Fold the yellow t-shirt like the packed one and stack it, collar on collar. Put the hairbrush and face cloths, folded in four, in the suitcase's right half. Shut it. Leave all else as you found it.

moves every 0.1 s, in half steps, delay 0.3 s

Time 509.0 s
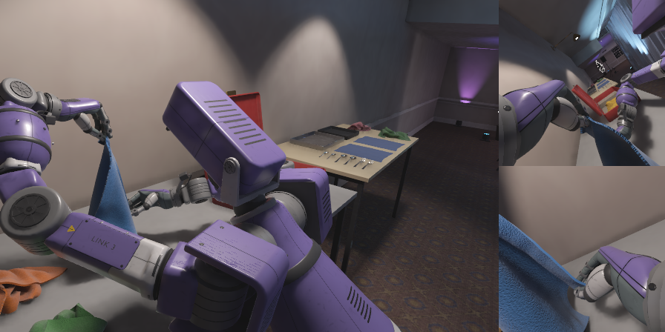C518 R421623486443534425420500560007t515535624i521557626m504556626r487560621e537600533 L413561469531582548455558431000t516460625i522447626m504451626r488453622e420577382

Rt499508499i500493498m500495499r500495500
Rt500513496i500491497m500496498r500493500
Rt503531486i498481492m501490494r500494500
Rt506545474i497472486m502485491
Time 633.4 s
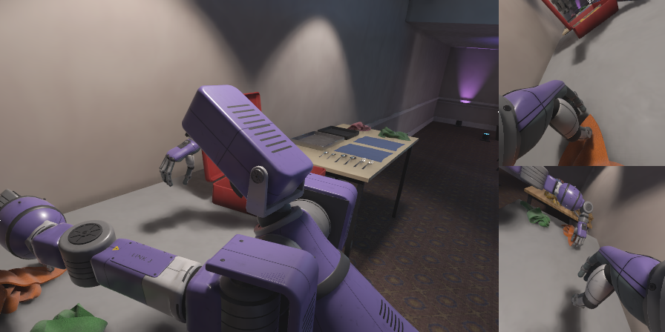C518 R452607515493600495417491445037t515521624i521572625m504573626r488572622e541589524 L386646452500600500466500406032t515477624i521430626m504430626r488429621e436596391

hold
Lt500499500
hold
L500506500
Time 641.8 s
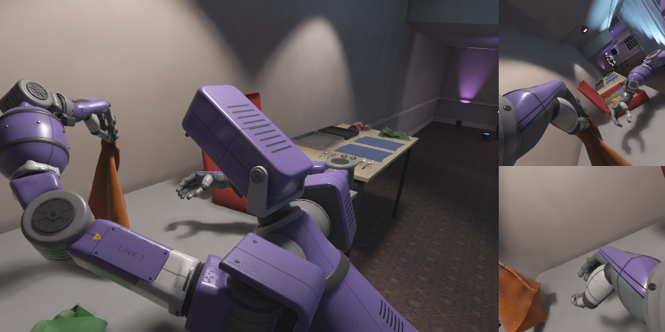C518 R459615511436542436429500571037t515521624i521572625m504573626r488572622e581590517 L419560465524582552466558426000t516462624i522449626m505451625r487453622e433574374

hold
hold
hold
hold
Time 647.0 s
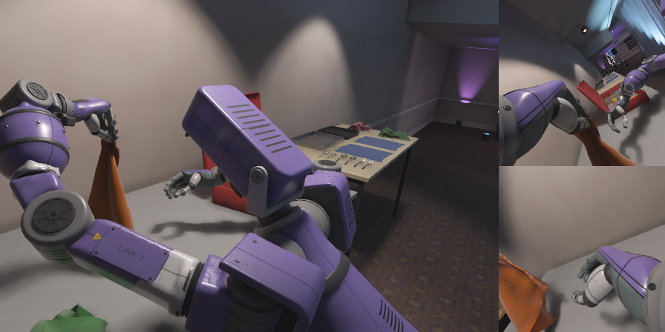C518 R448613506442540429423500564026t515528624i521569625m504569625r487569622e572594521 L419560465524582552465557426000t516462624i522449626m505451625r487453622e433574374

R440500460496486502500
R442500459497486504500e430512503
R447500459497486504500e433512500
R452500461496488502500
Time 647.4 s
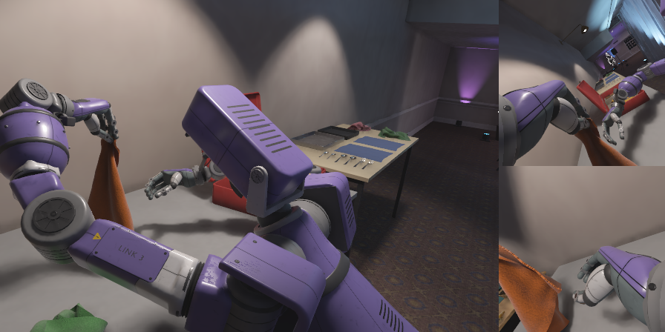C518 R436611498451537421415500553026t515527625i521568625m504568625r487569622e556599524 L419560465524582552465557426000t516462624i522449626m505451625r487453622e433574374

R464502468498490501500
R475500477498494501500
R488502488
R496500495500500500500
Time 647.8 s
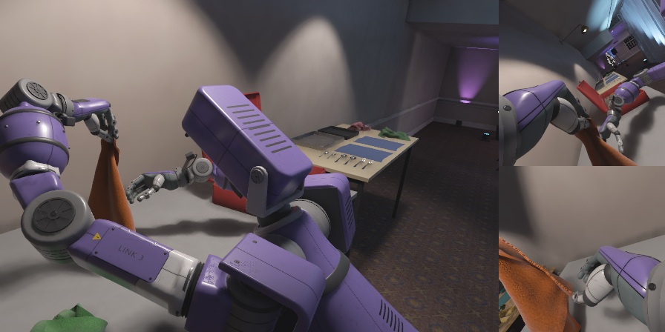C518 R425611490459535416410500544027t515526625i521568625m504568625r487569622e542602524 L419560465524582552465557426000t516462624i522449626m505451625r487453622e433574374

R500500500
hold
hold
hold
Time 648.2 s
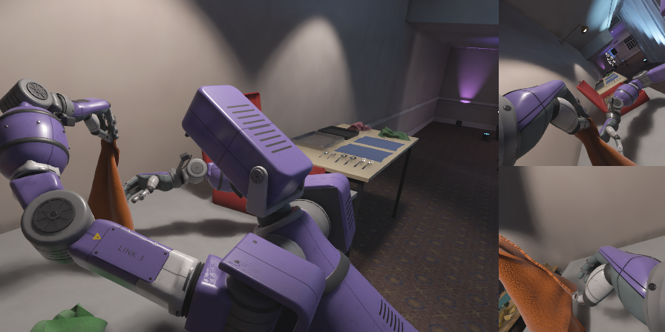C518 R423611487460534415409500542027t515526625i521568625m504568625r487569622e538603524 L419560465524582552465557426000t516462624i522449626m505451625r487453622e433574374

R501500502
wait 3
R497504495
R497506488
R496508482
R494510478500502500500
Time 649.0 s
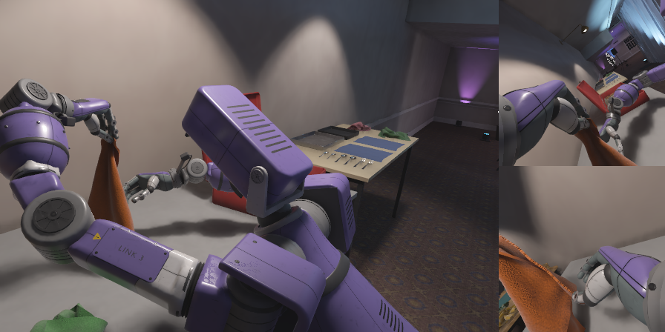C518 R423611488460534415409500543027t515526625i521568625m504568625r487569622e538603524 L419560465524582552466558426000t516462624i522449626m505451625r487453622e433574374

R491510478500504500500
R490510476
R491506478500502500500
R492506479500502500500
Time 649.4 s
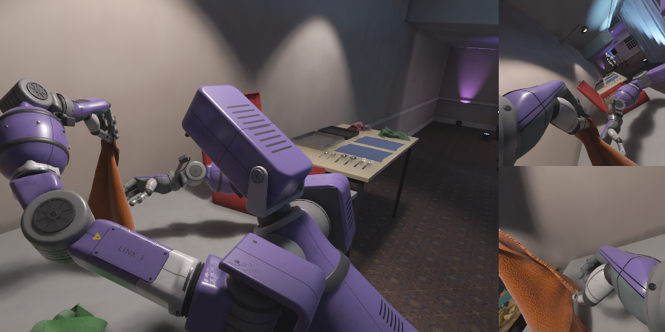C518 R422613484460534415410500543027t515526625i521568625m504568625r487569622e537603523 L419560465524582552466557426000t516462624i522449626m505451625r487453622e433574374

R493506486
R495504489
R497502495
hold
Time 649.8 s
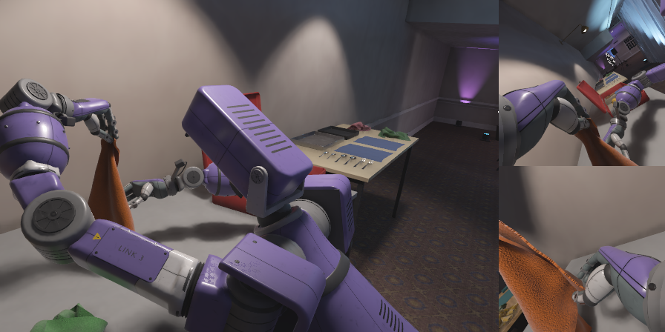C518 R420615480458534416411500545027t515526625i521568625m504568625r487569622e535602523 L419560465524582552465557426000t516462624i522449626m505451625r487453622e433574374

R500500500
hold
Rt500504500i500498500m500498500r500497500
Rt500506500i500496500m500495500r500495500
Rt500506500r500495500
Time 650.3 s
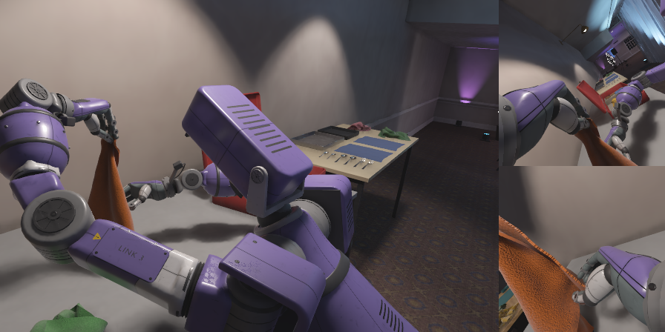C518 R419615478458534416411500545027t515526625i521568625m504568625r487569622e534602523 L419560465524582552465558426000t516462624i522449626m505451625r487453622e433574374

Rt500506500i500496500m500495500r500494500
Rt500505500i500496500m500495500r500494500
Rt499505499i500496500m500495500r500494500
Rt499505500i500496500m500495500r500494500
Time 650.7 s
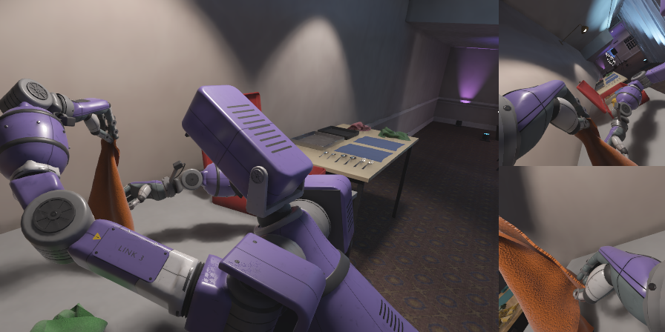C518 R419615478458534416411500545017t515532625i521565625m504563625r487564622e534602523 L419560465524582552465558426000t516462624i522449626m505451625r487453622e433574374

Rt500505500i500496500m500495500r500494500
Ri500496500m500495500r500494500
Rt500505500i500496500m500495500r500494500
Rt500506500i500495500m500495500r500494500
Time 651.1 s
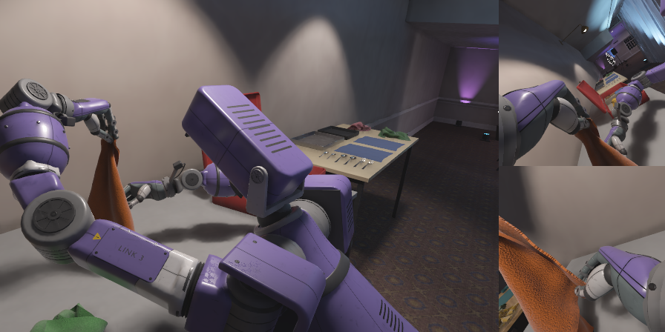C518 R419615478458534416411500545006t515538625i521560625m504557625r487556622e534602523 L419560465524582552466558426000t516462624i522449626m505451625r487453622e433574374

Rt500507500i500495500m500494500
Rt500507499i500493499m500494499
Rt500503499i500492499m500494499
Rt500503498i500491498
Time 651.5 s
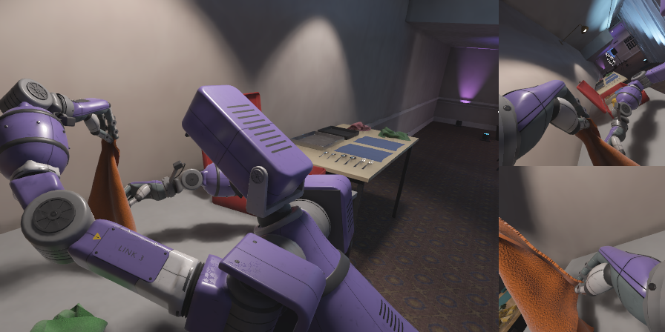C518 R419615478458534416411500545000t515540626i521557626m504553626r487549622e534602523 L419560465524582552466558426000t516462624i522449626m505451625r487453622e433574374

Rt501518495i499492497m500494497
Rt504537485i497483492m501490494
Rt507552472i496475486m502486491
Rt508553468i494473485m502484490
